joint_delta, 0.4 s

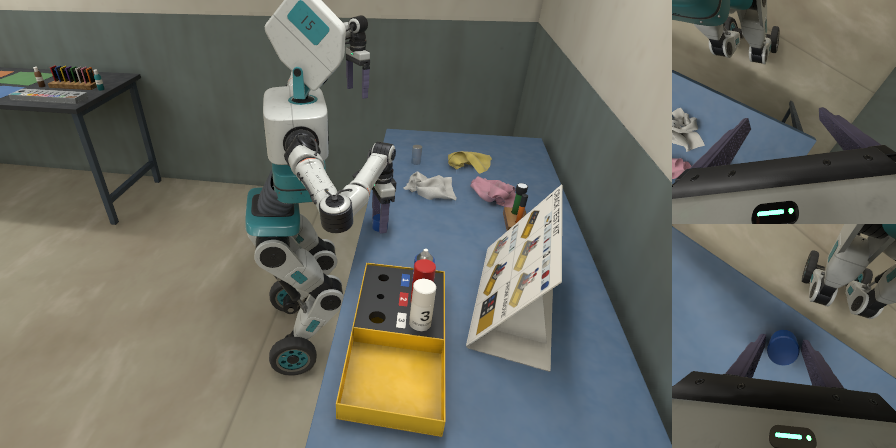R joints 55 78 -50 139 -90 99 51, 292 -300 19, 0 0 -100, -12 99 0, 67. L joints 158 67 -120 111 -54 113 -117, 314 343 258, 0 0 -100, -31 95 0, 128. Torso joints 280. Base. Camera 13 -1537 888, 9 82 -57, 99 -12 -1

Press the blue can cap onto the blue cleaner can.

R500500500500500500500497 B500500500
